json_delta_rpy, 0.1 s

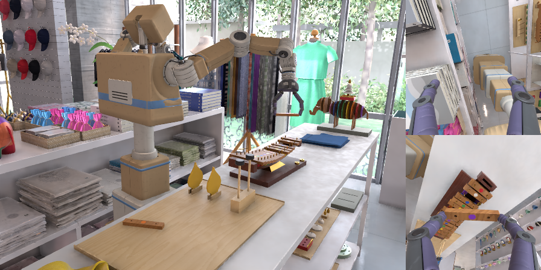R 393 -555 226, -23 -20 -95, 66 -75 0, 96, tips 0 -59 147, 0 54 147. L 332 240 255, 0 0 -100, 0 -100 0, 126, tips 0 75 146, 0 -74 147. Base. Camera -926 -1299 498, 70 67 -25, 70 -72 1

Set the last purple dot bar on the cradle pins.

{"right": {"position": {"x": -3.2, "y": 2.3, "z": -6.6}, "rotation": {"roll": 0.0, "pitch": 0.0, "yaw": -3.9}, "grip": 0.65}}
